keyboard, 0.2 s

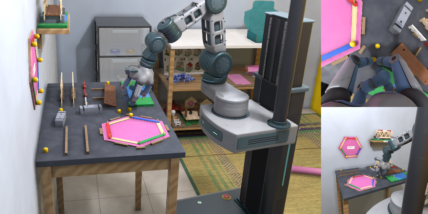R -90 613 1571, -32 95 -1, -5 -1 100, 19, tips 0 -18 158, 20 0 157, 0 20 157, 24 0 98. Camera 1442, 2 38 93, 100 -4 0

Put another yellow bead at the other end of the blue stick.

> a4 f8 s2 i1
